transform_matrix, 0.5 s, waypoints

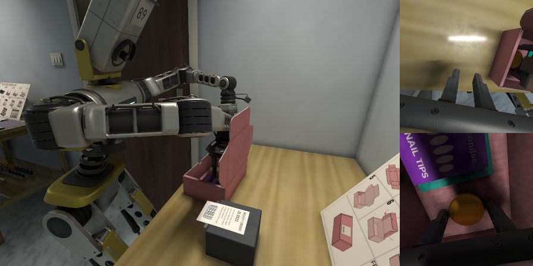R 420 99 16, 0 0 -100, -92 38 0, 68. L 442 276 137, 9 -18 -98, -35 -93 14, 24. Base. Camera 411 -591 436, -12 93 -34, 99 12 -1
right matrix: -0.381 -0.924 0.004 0.420 -0.924 0.381 -0.001 0.099 0.000 -0.004 -1.000 0.016; gripper: 0.068
left matrix: 0.932 -0.353 0.087 0.442 -0.334 -0.926 -0.177 0.276 0.143 0.136 -0.980 0.137; gripper: 0.024
base: 0.000 0.000 0.000

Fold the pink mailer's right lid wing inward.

right matrix: -0.377 -0.926 0.003 0.420 -0.926 0.377 -0.001 0.099 0.000 -0.004 -1.000 0.052; gripper: 0.067
left matrix: 0.947 -0.311 0.084 0.432 -0.294 -0.941 -0.167 0.260 0.131 0.133 -0.982 0.169
